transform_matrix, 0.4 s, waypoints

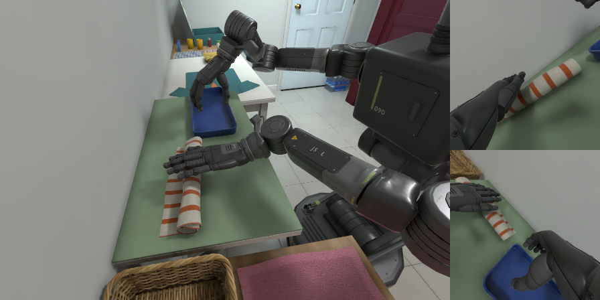R 581 -225 971, 0 0 -100, 99 11 0, 73, tips 15 2 125, 21 90 126, 4 91 125, -13 91 121, -27 91 109. L 662 -22 867, 47 -7 -88, -87 13 -48, 30, tips 56 -104 74, 26 -144 97, 4 -154 102, -18 -145 97, -40 -123 85. Base. Camera 696 354 1264, -19 -75 -64, -96 28 -5
right matrix: -0.113 0.994 -0.001 0.581 0.994 0.113 0.000 -0.225 0.000 -0.001 -1.000 0.971; gripper: 0.073; thumb: 0.015 0.002 0.125; index: 0.021 0.090 0.126; middle: 0.004 0.091 0.125; ring: -0.013 0.091 0.121; little: -0.027 0.091 0.109
left matrix: -0.150 -0.870 0.470 0.662 -0.989 0.131 -0.071 -0.022 0.000 -0.476 -0.880 0.867; gripper: 0.030; thumb: 0.056 -0.104 0.074; index: 0.026 -0.144 0.097; middle: 0.004 -0.154 0.102; ring: -0.018 -0.145 0.097; little: -0.040 -0.123 0.085
base: 0.000 0.000 0.000

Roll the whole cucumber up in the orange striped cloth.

right matrix: -0.113 0.994 0.000 0.582 0.994 0.113 -0.001 -0.226 -0.001 -0.001 -1.000 0.971; thumb: 0.015 0.003 0.125; index: 0.021 0.091 0.125; little: -0.028 0.093 0.109
left matrix: -0.149 -0.873 0.465 0.625 -0.989 0.133 -0.068 -0.017 -0.002 -0.470 -0.883 0.843
